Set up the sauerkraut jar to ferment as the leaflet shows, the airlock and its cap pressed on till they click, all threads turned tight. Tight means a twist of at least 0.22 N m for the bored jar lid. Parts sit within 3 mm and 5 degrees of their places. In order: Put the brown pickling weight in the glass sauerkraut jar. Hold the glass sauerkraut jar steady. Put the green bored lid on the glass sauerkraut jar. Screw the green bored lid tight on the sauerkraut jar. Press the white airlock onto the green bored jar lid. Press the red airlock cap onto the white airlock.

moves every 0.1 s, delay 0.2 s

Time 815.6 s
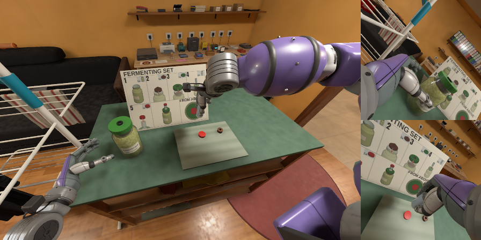C544 R516576344500600500502500600021t515528624i524564625m506564625r490542556e590519308 L431593310561514578578499438093t515507625i521399625m504399625r487398622e431601184 E477544

R439481485e441479520
R439482485500499500500e438483515
R439485486500498500500e440487510
R439487485e439487504
R437487485
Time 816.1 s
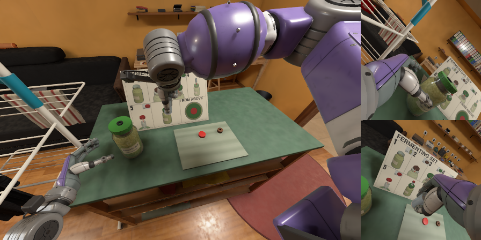C544 R483566337501600500499500600021t515528624i524564625m506564625r490543556e558509318 L431593310561514578578499438093t515507625i521399625m504399625r488398622e431601184 E477544

R438489485500499501500
R441492485
R448498487500499500500
R463504491
R479509495
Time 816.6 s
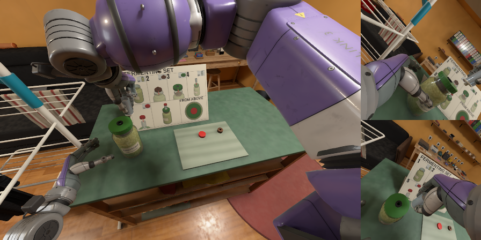C544 R454562330500600500498500600021t515528624i524564625m506564625r490543556e532506316 L431593310561514578578499438093t515507625i521399625m504399625r488398622e431601184 E477544

R493510499
R499507501
R500504500
R500502500
hold
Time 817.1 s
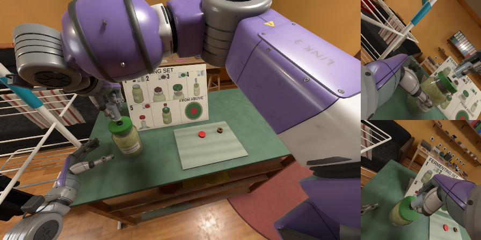C544 R446566328500600500498500600021t515528624i524564625m506564625r490543556e521508314 L431593310561514578578499438093t515507625i521399625m504399625r488398622e431601184 E477544

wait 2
R501501500
R501502499501500499500
R500504499501500498500
R500505500
R500506500
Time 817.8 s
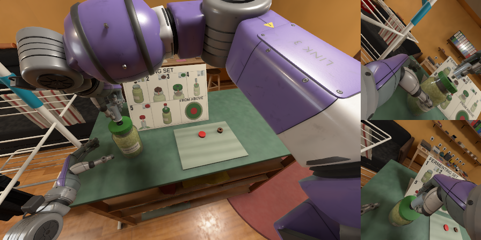C544 R446566328501600501498499600021t515528624i524564625m506564625r490543556e520509314 L431593310562514578578500438093t515507625i521399625m504399625r488398622e431601184 E477544

R500506500t502531488
R500506500
R500506500
R500506500
R500506500
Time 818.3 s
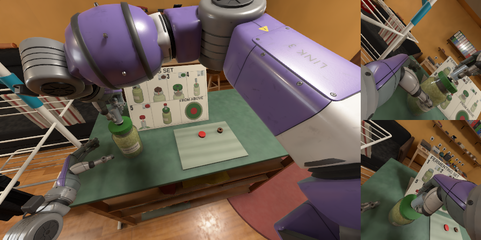C544 R446569328502600501497499600021t514528624i524564625m506564625r490543556e520510314 L431593310562514578578500438093t515507625i521399625m504399625r488398622e431601184 E477544

R500506500
R500508500
R500510500
R500513500
R501515500t505532487i498486495
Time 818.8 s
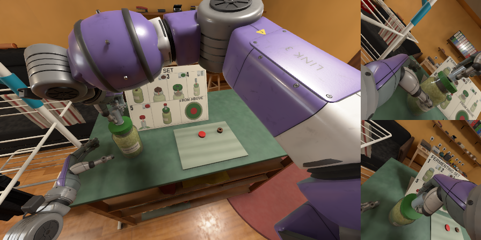C544 R446571328502600502498498600021t514528624i524564625m506564625r490543556e519511315 L431593310561514578578500438093t515507625i521399625m504399625r488398622e431601185 E477544

R499501501500500500500
R500500501499500499500
hold
R500501500
hold
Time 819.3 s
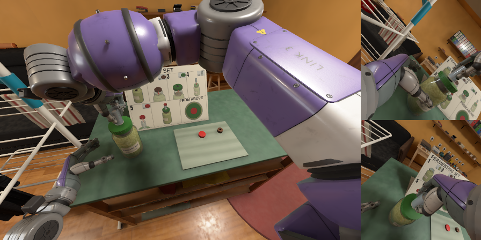C544 R446571328502600501498499600021t514528624i524564625m507564625r490543556e520511314 L431593310562514578578499438093t515507625i521399625m504399625r488398622e431601184 E477544

hold
R500499500
R500497500
R500497500
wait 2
R500498500t502517495i498493498m499492497
R500499500t499500500i500499500m500499500
Rt500499500i500501500m500501500
Rt500499500i500501500m500501500
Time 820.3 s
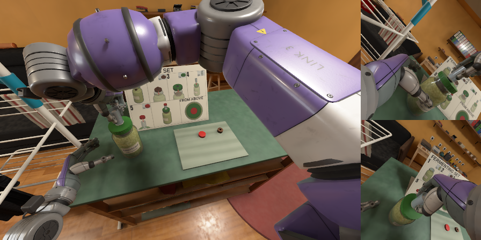C544 R446570328502600501498499600022t514527624i524564625m506565625r490543556e520511314 L431593310562514578578500438093t515507625i521399625m504399625r488398622e431601184 E477544

Rt500499500i500502500m500502500
R500499500t500498500i500503500m500502500
R500491500t501492500i500509500m500508500r500498504
R501481500m500509500r500497506
R501472500500499500500t501495500r500497507
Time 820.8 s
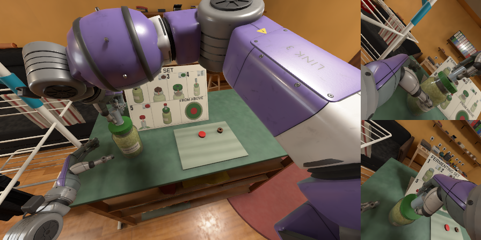C544 R446570328502600501498499600029t514524624i524568625m506568626r490543556e520510314 L431593310562514578578499438093t515507625i521399625m504399625r488398622e431601184 E477544

R503469500500498500500i499502500r500499506
R515470503500496500500r500500504
R529477507500495500500
R545490511499492500500r500500501
R555503513499490500500r500500501
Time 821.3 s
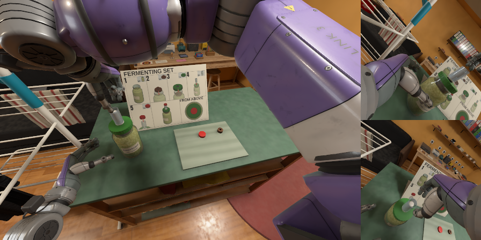C544 R452554329502600502493499600044t515517624i523575625m506576626r490540565e529502314 L431593310562514578578499438093t515507625i521399625m504399625r488398622e431601184 E477544

R560513514499489500500
R559520514499488500500
R556524513499488500500
R555527513500488500500e568523489
R555530513500487500500e565524482
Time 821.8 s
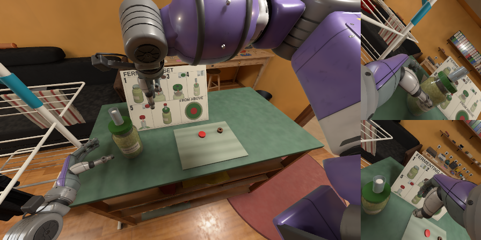C544 R480560335501600501474500597044t515517624i523575625m506576626r490540566e558507317 L431593310562514578578500438093t515507625i521399625m504399625r488398622e431601184 E477544

R553532512499487500500e561526477
R551535512499488500500e555527473
R550537512500488500500e549524469
R546540511500488500500
R543542510500489500500
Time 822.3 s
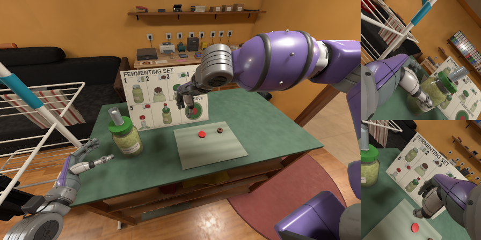C544 R511579342500600500450500587044t515517624i523575625m506576626r490540566e597523303 L431593310562514578578499438093t515507625i521399625m504399625r488398622e431601184 E477544

R537546509500490500500
R528545507500492500500
R517538504499495500500
R507527502500497500500
R501515501
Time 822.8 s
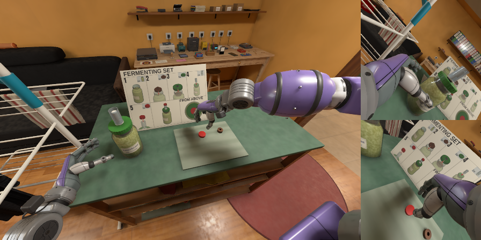C544 R528600346500600500437500578044t515517624i523575625m506576626r490540566e607531294 L431593310562514578578500438093t515507625i521399625m504399625r488398622e431601184 E477544

R500509500
R499504500
R499502500
hold
hold
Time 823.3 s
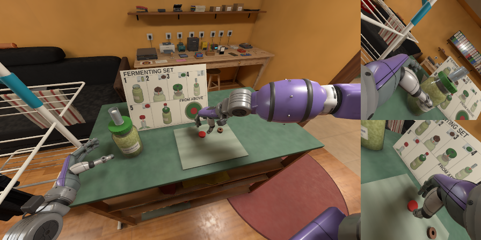C544 R528607346500600500435500576044t515517624i523575625m506576626r490540566e607533294 L431593310561514578578500438093t515507625i521399625m504399625r488398622e431601184 E477544

hold
R500510500
R500521500
R500525500
R500522500t500503500i500498500m500497500
R500513500t500505500i500496500m500494500
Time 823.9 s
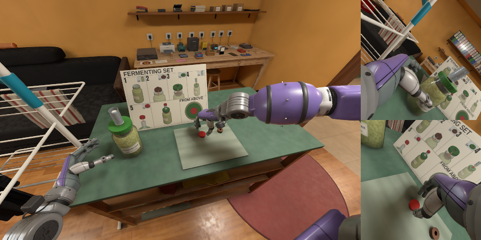C544 R528611346500600500435500576044t515517624i523575625m506576626r490540566e606534295 L431593310561514578578499438093t515507625i521399625m504399625r488398622e431601184 E477544

R500506500i500496500
Rt500504500i500496500m500494500
Rt500504500i500496500m500494500
R501501500499500500500i500496500m500494500
Rt500499500i500496500m500500499
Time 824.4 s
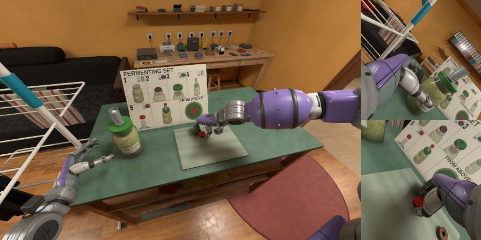C544 R528617347500600500435500576033t515521624i523570625m506569626r490540566e604536297 L431593310562514578578500438093t515507625i521399625m504399625r488398622e431601185 E477544

Rt500503499i500499500m500498499
Rt500509498i500499499m500496498r500500498
R500499500t501513497i500497499m500494498r500500497e498496502
R499490500t501513498i499496499r500500497
R497478500500498500500i499495499r500500497
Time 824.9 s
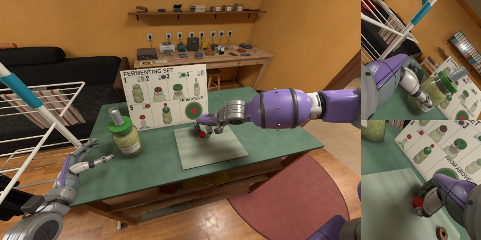C544 R529617346500600500435500576031t515522624i524568625m506568625r490540566e604536297 L431593310562514578578499438093t515507625i521399625m504399625r488398622e431601184 E477544

R491463498500497500500t500511498m499494498r500500497
R483450496500495500500r500500497
R473445493500494500500t500509498m500494499r500500497
R465447492500493500500t500510498r500501497
R459451491500492500500t501511498m500494498e480481519
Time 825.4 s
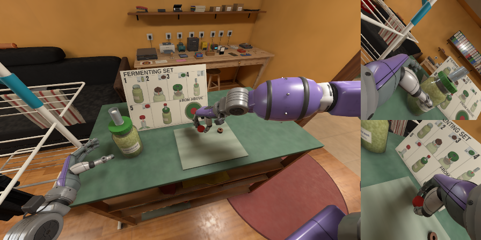C544 R525603346500600500432500574030t515523624i523569625m506568625r490540560e605532296 L431593310562514578578500438093t515507625i521399625m504399625r488398622e431601184 E477544

R456454490500492500500r500501498e474478522
R454459489500492500500r500501498e469479523
R450461488500492500500e464479523
R448464488499492500500t500507499i500497500m500496499r499501499e459478522
R446465487500492500500e455477520
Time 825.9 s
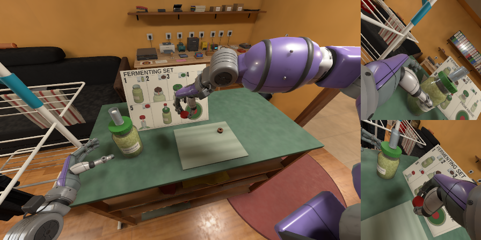C544 R500575340500600500422500562030t516523624i523569625m506567625r490542556e590520308 L431593310561514578578500438093t515507625i521399625m504399625r488398622e431601185 E477544

R446468487500492500500r500501500e455478516
R444470487500492501500e450478513
R443475487500493501500
R443478487500493501500
R444485487500494500500t499509498i499496499
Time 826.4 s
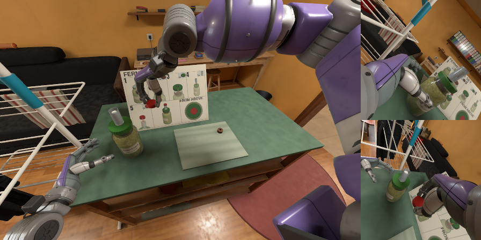C544 R471557333501600500413501550030t516523624i524569626m506567625r490543556e564508317 L431593310561514578578499438093t515507625i521399625m504399625r488398622e431601184 E477544

R451495489500495500500
R467506492501497501500t500510498m500495499
R484514496501498501500t501511498i499495499m500494498
R496514499
R500509501
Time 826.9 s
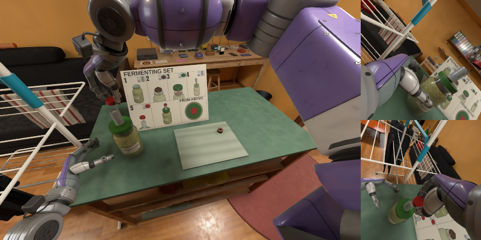C544 R447553328501600500409501542030t515523624i523568625m506568626r490543556e545506318 L431593310561514578578499438093t515507625i521399625m504399625r488398622e431601184 E477544

R500505501e501500500
R500503500e501497499
hold
hold
hold
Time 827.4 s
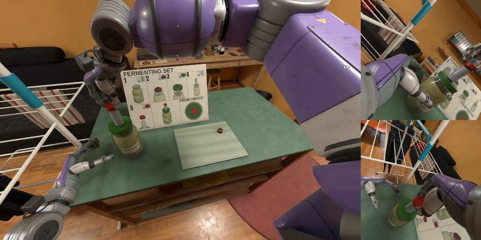C544 R446558328500600500409500541030t515523624i523568625m506567626r490543556e543507318 L431593310562514578578499438093t515507625i521399625m504399625r488398622e431601184 E477544

hold
R500502501498500501500
R500504501497500502500
R501506501498500502500
R501507500499500501500
R500508500
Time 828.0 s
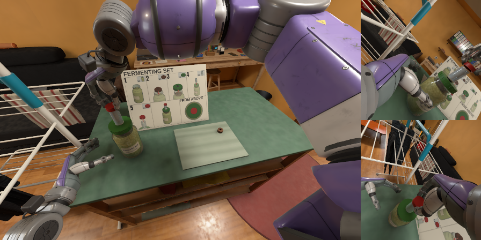C544 R446559328498600498409500541030t515523624i523568625m506567626r490543556e544509319 L431593310562514578578500438093t515507625i521399625m504399625r488398622e431601184 E477544

R499507500
R500505500
hold
hold
hold
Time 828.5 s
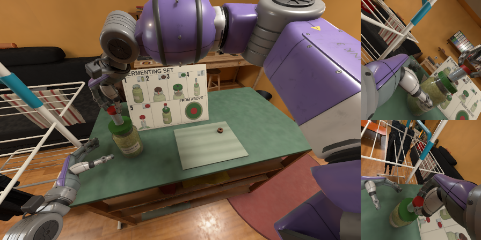C544 R446562328498600497409499541030t515523624i523568625m506567625r490543556e545510319 L431593310562514578578499438093t515507625i521399625m504399625r488398622e431601184 E477544

Rt500506499i500497499m500497499
R500500499502500498500t500501500i500500501m500499500
R500499499503500498500t500499500i500501500m500501500
Rt500498500i500501500m500502500
R500499501t500498500i500502500m500502500
R500496501t500498500i500503500m500502500
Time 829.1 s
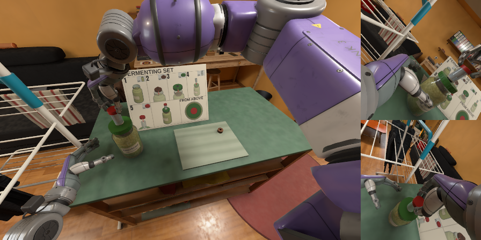C544 R446561328500600500409500541033t515521625i523570626m506569626r490543556e544509319 L431593310562514578578499438093t515507625i521399625m504399625r488398622e431601184 E477544

R500494500t500499500
R500494500m500503500r500498504
R500494500t500507500i500494500m500494500r500497510
R500494500t500512500m500494500
R500496499t500506500i500493500m500494500
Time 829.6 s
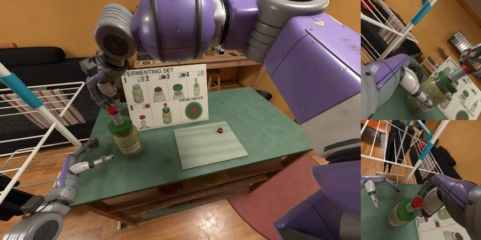C544 R446559328500600500409500541037t515520624i523573626m506572626r490542558e544509319 L431593310562514578578500438093t515507625i521399625m504399625r488398622e431601184 E477544

Rt500505500i500494500m500495500r500500502
Rt500502499i500497499m500497499
Rt500508498i500496498m500495498r500500498
Rt500503500i500495500m500495500r500500501
Rt500502501i500497501r500500501
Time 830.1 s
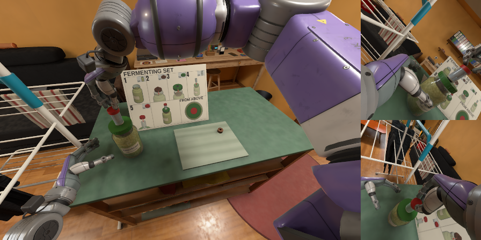C544 R446558328500600500409500541015t515532624i523562625m506562625r490540566e544508318 L431593310562514578578500438093t515507625i521399625m504399625r488398622e431601184 E477544

Rt500501501i500498501r500500501
Rt500505499i500498499m500497499r500500499
Rt500501500i500499500m500500499r500500499
Rm500501500
R500501500r500500501
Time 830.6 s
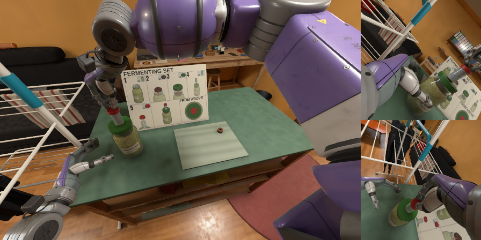C544 R446558328500600500409500541007t515536624i523558625m506557625r490540566e544508318 L431593310562514578578500438093t515507625i521399625m504399625r488398622e431601184 E477544

R500503501
R500505500
R500506500
R500508500
R500510500
R500512500t500501500
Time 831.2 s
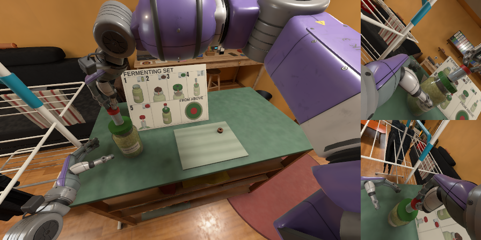C544 R446559328499600500409499541008t515535624i523558626m506558625r490540566e544509319 L431593310561514578578500438093t515507625i521399625m504399625r488398622e431601185 E477544

R500515500t500501500i501501500
R500517501
R499501501500500500500i501501500
R499500501500500499500
R499501501
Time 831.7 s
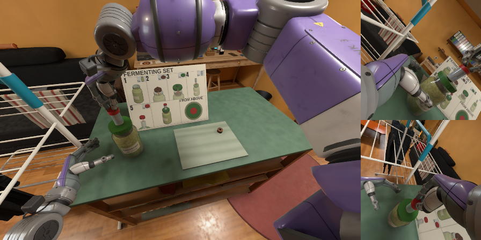C544 R445559328499600500409499541008t514535624i524558625m506558625r490540566e543509319 L431593310561514578578500438093t515507625i521399625m504399625r488398622e430601185 E477544

hold
Ri499500500
hold
R500500500
R503492499t500499500
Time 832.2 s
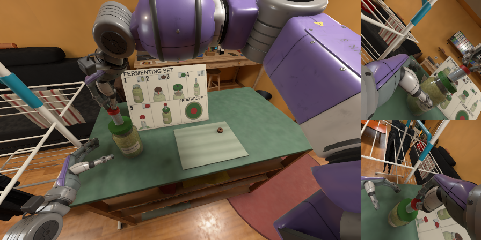C544 R446559328500600500409500541007t515536624i524559625m506559625r490540566e544509319 L431593310562514578578500438093t515507625i521399625m504399625r488398622e431601184 E477544

R506482496t500496500i500502500m500502500
R516478489t500491500i500508500m500508500
R526480482t500487500i500513500m500513500
R533486479t500484500i500516500m500516500
R536490476499500499500t500483500i500517500m500517500
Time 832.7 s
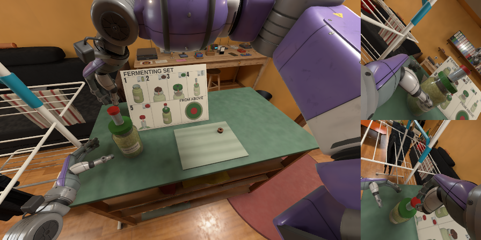C544 R451552325499600500409499541019t515530624i523563625m506564625r490540566e547506318 L431593310562514578578499438093t515507625i521399625m504399625r488398622e431601184 E477544

R537494476499500499500t500482500i500517500m500517500e534492492
R535496476t500487500i500512500m500512500
R529499480
R522501485
R514500491
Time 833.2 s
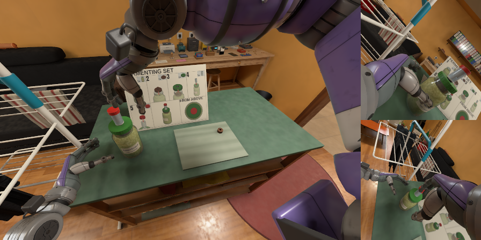C544 R470548311499600500409499541068t515505624i523588626m506588625r490540566e568502314 L431593310562514578578500438093t515507625i521399625m504399625r488398622e431601185 E477544

R507500495
R503500498
R502500499
hold
hold
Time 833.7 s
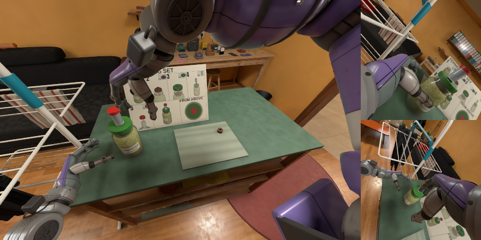C544 R475548308500600500409500541070t515504624i523589625m506589625r490540566e572503312 L431593310562514578578500438093t515507625i521399625m504399625r488398622e431601184 E477544

hold
hold
hold
hold
hold
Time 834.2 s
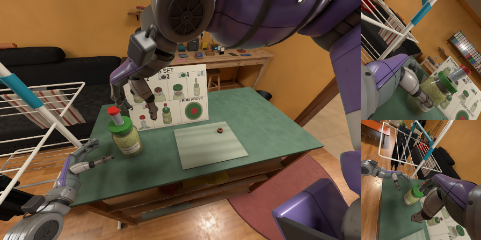C544 R475548308500600500409500541070t515504624i523589625m506589625r490540566e572503312 L431593310562514578578500438093t515507625i521399625m504399625r488398622e431601184 E477544

hold
hold
hold
hold
hold
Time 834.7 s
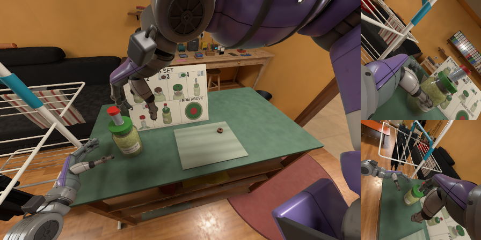C544 R475548308500600500409500541070t515504624i523589625m506589625r490540566e572503312 L431593310562514578578500438093t515507625i521399625m504399625r488398622e431601184 E477544

done
